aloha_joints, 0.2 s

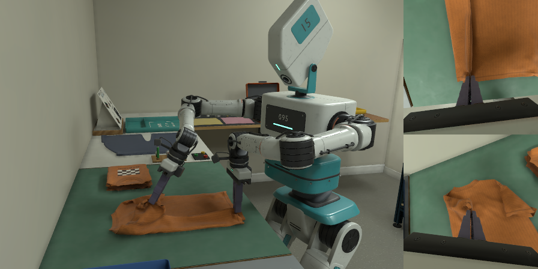R joints 93 29 -103 93 -117 76 -65, 598 -159 882, 45 -14 -88, -66 -72 -22, 4. L joints 89 10 -99 110 87 -81 84, 328 -18 846, -1 0 -100, -27 -96 0, 3. Torso joints 332. Base. Camera 1007 901 1416, -48 -84 -25, -87 50 1
[1.562, 0.182, -1.731, 1.913, 1.514, -1.420, 1.462, 0.02, 1.627, 0.509, -1.794, 1.617, -2.034, 1.319, -1.140, 0.03, 0.332, 0.000, 0.000, 0.000]

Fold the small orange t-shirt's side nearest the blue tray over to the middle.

[1.550, 0.164, -1.739, 1.899, 1.501, -1.412, 1.469, 0.04, 1.602, 0.529, -1.795, 1.601, -2.022, 1.326, -1.093, 0.05, 0.332, 0.000, 0.000, 0.000]
